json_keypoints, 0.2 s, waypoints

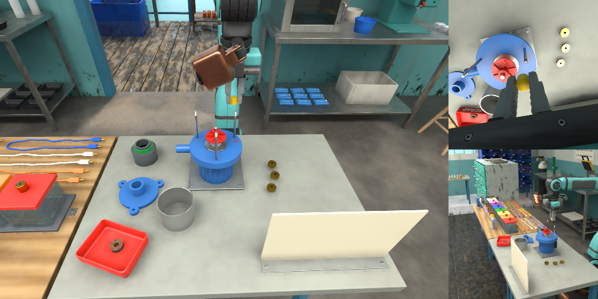R 369 -6 261, 0 1 -100, 0 100 1, 17. Camera 927 -60 582, -75 4 -66, 4 100 2
{"arm": {"points": [368.6, -7.1, 380.9, 368.8, -24.0, 260.7, 368.7, 12.8, 261.1]}}

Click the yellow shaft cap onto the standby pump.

{"arm": {"points": [387.4, -49.1, 345.0, 387.6, -62.8, 225.0, 387.6, -35.1, 225.0]}}
